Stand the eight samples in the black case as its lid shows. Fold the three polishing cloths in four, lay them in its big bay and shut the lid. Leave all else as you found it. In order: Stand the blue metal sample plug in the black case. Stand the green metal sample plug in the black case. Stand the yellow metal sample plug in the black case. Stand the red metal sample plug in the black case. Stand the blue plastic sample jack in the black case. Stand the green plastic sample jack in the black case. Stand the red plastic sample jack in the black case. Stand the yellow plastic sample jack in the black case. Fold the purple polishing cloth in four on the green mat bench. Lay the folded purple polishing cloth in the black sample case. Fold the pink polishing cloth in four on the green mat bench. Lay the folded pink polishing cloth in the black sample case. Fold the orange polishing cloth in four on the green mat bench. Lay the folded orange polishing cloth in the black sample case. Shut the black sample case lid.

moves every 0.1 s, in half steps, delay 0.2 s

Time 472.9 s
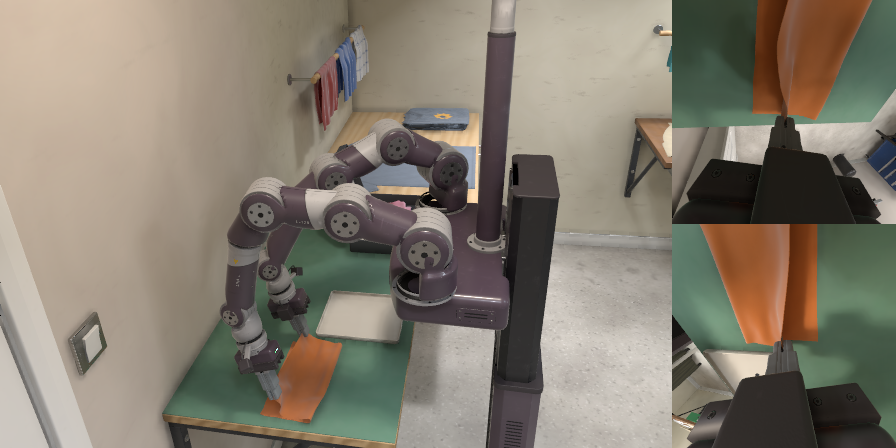C528 R463753561531595503407530520002e488645572 L449752505527595485593470480002e458633510

R494510503 Le498522504
R502504502 L500502502
hold
hold
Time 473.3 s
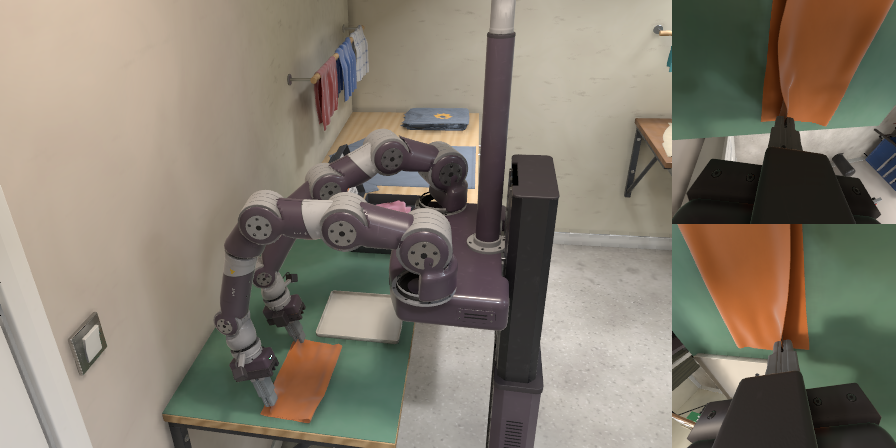C528 R461756562532595502407531520002e486649572 L447755506529595485593469480002e457637510

hold
hold
L500498502
L498498502
hold
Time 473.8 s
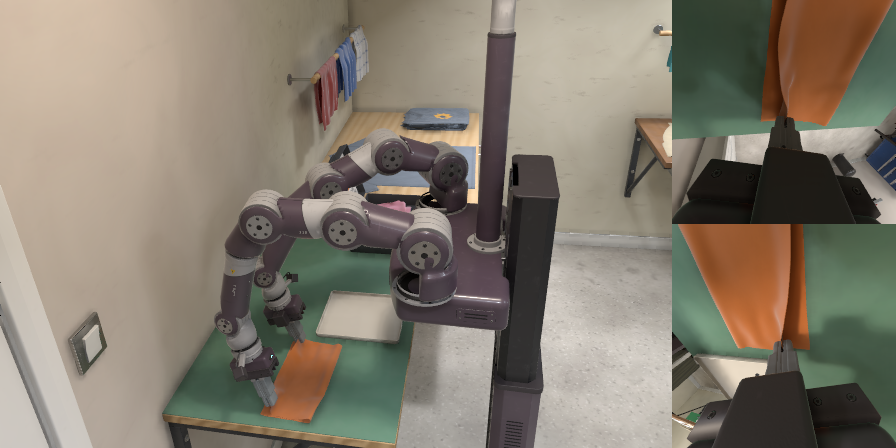C528 R461756562532595502407531520002e486649572 L447755506528595485593469480002e457637510

hold
hold
R498502502 L500502500
R495506505 L496508502
R491510505 L490512503
